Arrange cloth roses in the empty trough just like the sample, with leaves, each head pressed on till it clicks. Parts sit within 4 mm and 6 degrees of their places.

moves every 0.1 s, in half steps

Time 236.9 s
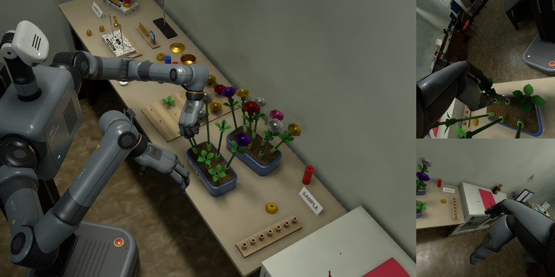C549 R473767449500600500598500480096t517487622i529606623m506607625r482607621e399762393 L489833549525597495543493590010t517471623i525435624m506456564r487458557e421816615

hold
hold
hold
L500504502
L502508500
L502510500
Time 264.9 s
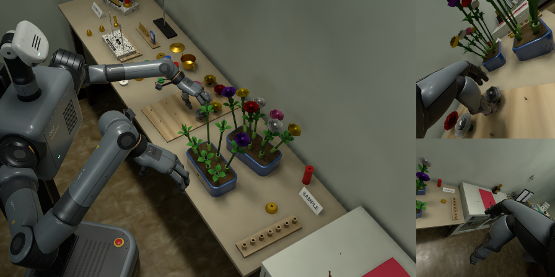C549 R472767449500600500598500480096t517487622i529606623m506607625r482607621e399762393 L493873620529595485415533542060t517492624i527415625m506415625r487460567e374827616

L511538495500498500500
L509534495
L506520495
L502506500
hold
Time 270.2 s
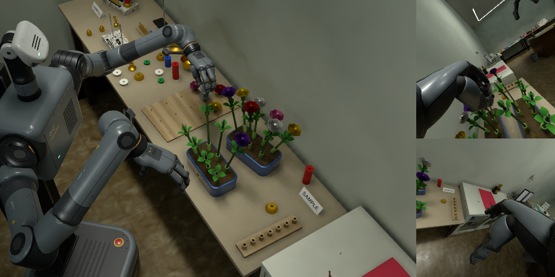C549 R472767449500600500598500480096t517487622i529606623m506607625r482607621e399762393 L500808580524583450449555567032t516475623i526426625m506426625r486458556e397818624

L501522494e496500500
L500512498
L500504500
hold
hold
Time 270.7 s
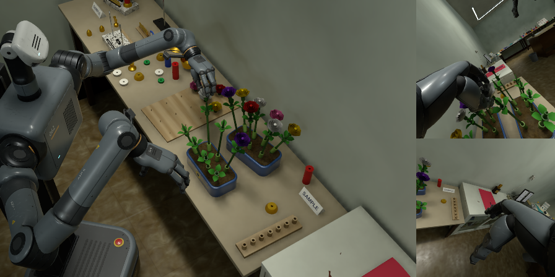C549 R472767449500600500598500480096t517487622i529606623m506607625r482607621e399762393 L500811580523583450449554567035t516477623i526426625m506426625r486458556e397818624

L500502500
L500504498
L500504498
L500504498
L500506498498502500500t504473493m500513496r500499500
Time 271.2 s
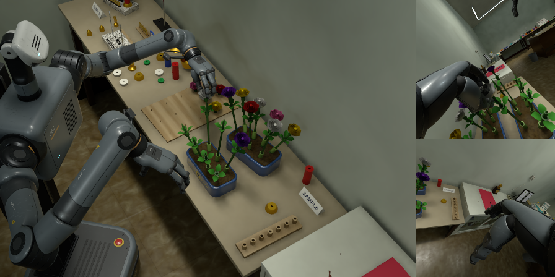C549 R472767449500600500598500480096t517487622i529606623m506607625r482607621e399762393 L500812579523583450449554567037t516478624i526425625m506425625r486458556e396818624

L500506498
L502506498500500500500
L502508498
L500510498
L500510498
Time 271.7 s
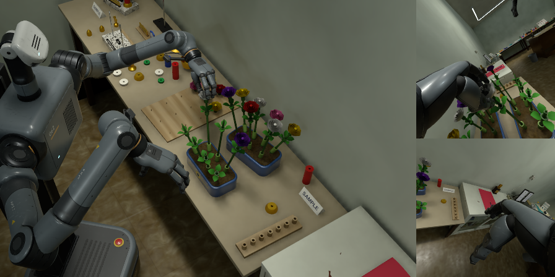C549 R472767449500600500598500480096t517487622i529606623m506607625r482607621e399762393 L500813579523583449449555567039t517479624i526425625m506424625r486457556e396819624

L500512498
L500498500
hold
hold
hold
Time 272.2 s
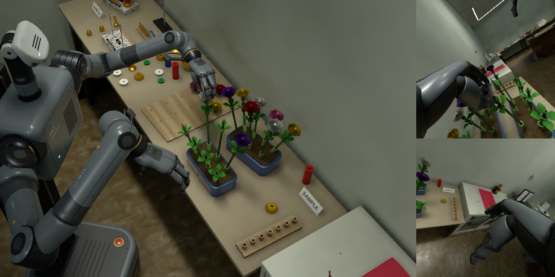C549 R473767449500600500598500480096t517487622i529606623m506607625r482607621e399762393 L500814579523583449449555567039t517480624i526424625m506424625r486457556e396819624

hold
hold
L500506500
L502512498
L502514496
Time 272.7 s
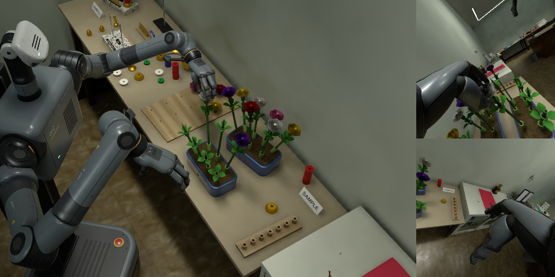C549 R472767449500600500598500480096t517487622i529606623m506607625r482607621e399762393 L500814579523583449449555567039t517480624i526424625m506423625r486457556e396819623

L501518494
L502516496
hold
hold
L500504500t501486497i500508498m500508498
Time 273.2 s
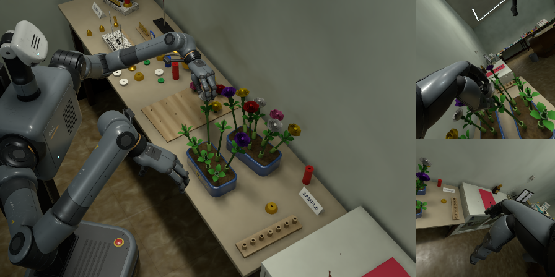C549 R472767449500600500598500481096t517487622i529606623m506607625r482607621e399762393 L500815578523583449449555566039t517479624i526424625m506423625r486457556e396820623

L500498502t500501500i500501500m500501500
L500496500i500499500m500499500
Lt500501500i500498500m500499500
Lt500501500i500498500m500498500
L498496502t500502500i500497500m500497500
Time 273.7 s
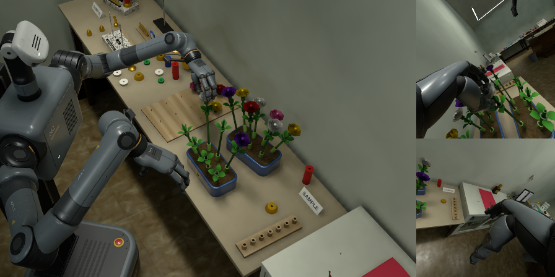C549 R472767449500600500598500480096t517487622i529606623m506607625r482607621e399762393 L500814578523583449449555567045t517482624i526421625m506421625r486457556e396819623

L497484510t500509500i501493500m500492500r500502504
L494470519t500510500r500503506
L491462523t500507499m500496499r500502507
L489464523m500500499r500501506
L489472525500498500500r500500504
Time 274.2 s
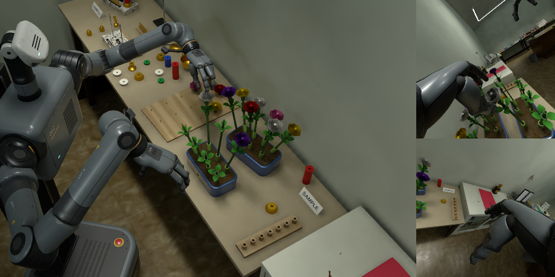C549 R472767449500600500598500480096t517487622i529606623m506607625r482607621e399762393 L498806584523583449449555567060t517491623i527415625m506414624r487460565e396817625

L492486533502496502500
L492508551504490502500r500500501
L492528571506482503500r500500501
L491546583507478505500
L492556585509478505500
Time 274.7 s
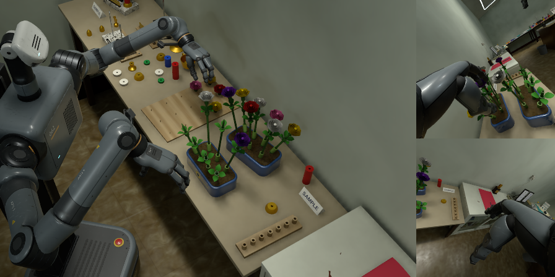C549 R472767449500600500598500480096t517487622i529606623m506607625r482607621e399762393 L496813601527586457438550561060t517491623i527415625m506415624r487460567e390817626

L495564583509478505500
L499568577509478505500
L500574572509478505500e473504497
L500578568509478505500e475504497
L498578569509478505500
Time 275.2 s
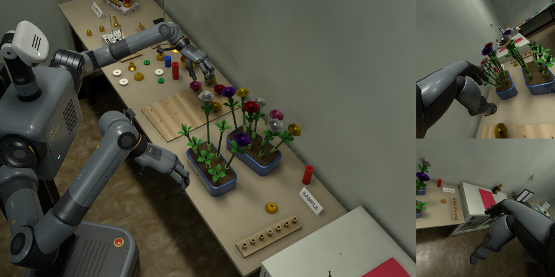C549 R472767449500600500598500480096t517487622i529606623m506607625r482607621e399762393 L496832622530590469425543550060t517491623i527415625m506415624r487460567e383818625

L497580567511476505500
L499582564511476505500
L499582563510478503500
L497580563508478503500
L495580561509478505500
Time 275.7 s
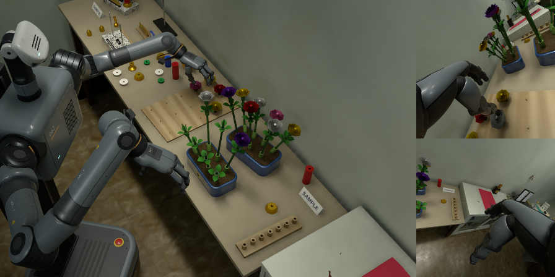C549 R472767449500600500598500480096t517487622i529606623m506607625r482607621e399762393 L496852638532593482415537538060t517491623i527415625m506415624r487460567e381821622

L494572555509480505500
L495560545508484503500
L501544524504490502500
L505532508
L504516500502498500500
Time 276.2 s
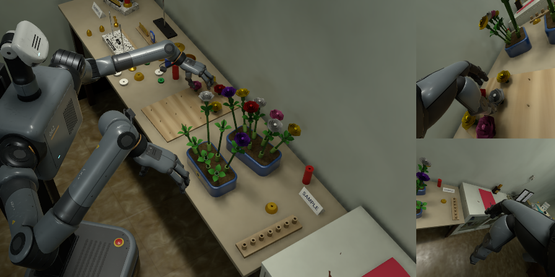C549 R472767449500600500598500480096t517487622i529606623m506607625r482607621e399762393 L496868648531594490410533529060t517491623i527415625m506415624r487460567e382824620

hold
hold
hold
L506516497500502500500
L512534497500504500500
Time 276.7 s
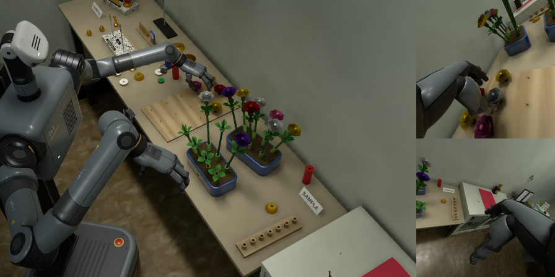C549 R472767449500600500598500480096t517487622i529606623m506607625r482607621e399762393 L497871648531595490410533529060t517491623i527415625m506415624r487460567e383824620

L513540494
L514540496
L511538495
L509532495
L506518497
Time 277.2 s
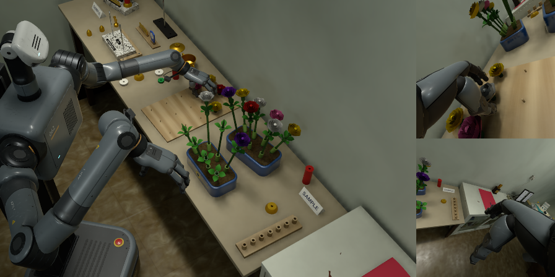C549 R472767449500600500598500480096t517487622i529606623m506607625r482607621e399762393 L500880646531595490410533530060t517491623i527415625m506415624r487460567e389826617

hold
L500500500
hold
Lt500496500i500502499m500503500
Lt500494500i500504499m500505500
Li500505500m500505500
Lt500495500i499505500m500505500
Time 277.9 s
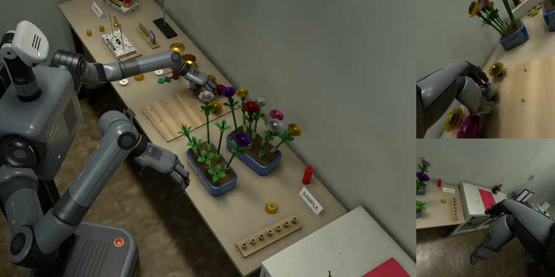C549 R472767449500600500598500480096t517487622i529606623m506607625r482607621e399762393 L500881647531595490410533530051t517486623i527419624m506419624r487460567e389827617

Lt500496500i499505500m500505500
Li500505500m500505500
Lt500497500i500505500m500499500
Lt500497500i500499500
Li500501500m500502500
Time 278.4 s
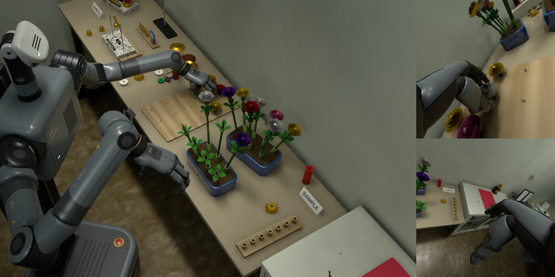C549 R472767449500600500598500480096t517487622i529606623m506607625r482607621e399762393 L500880646531595490410533530045t517482623i526422625m506420625r487460567e389827617

Lt501488498i499507499m500508498r500500498
Lt502479496i499513498m500513497r500500497
Lt502477495i499514498m500513497
Lt502476495i499514498m500514497r500500497
Lt502476494i499514497r500500497
Li499514497m500513497
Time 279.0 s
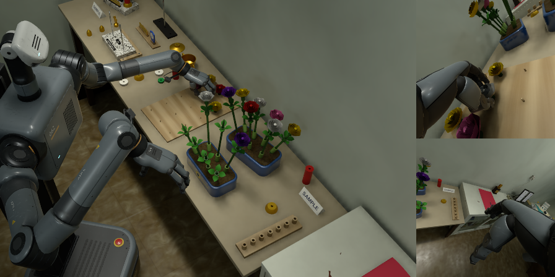C549 R472767449500600500598500480096t517487622i529606623m506607625r482607621e399762393 L500881647531595490410533530036t517478623i526426625m506425624r487460562e389827617

Lr500500497
hold
L500496500
L500478498r500499498
L501454494
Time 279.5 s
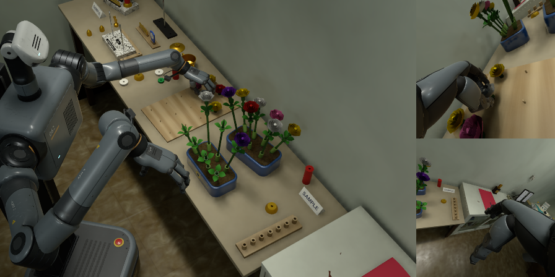C549 R472767449500600500598500481096t517487622i529606623m506607625r482607621e400762393 L500877646531595490410533530033t517476623i526428624m506427624r487459559e389826618

L502428478t502477494i499514497m500513496r500499498
L499414460500502500500
L498408446502510500500
L499408438504518500500r500499499
L499410436506520499500
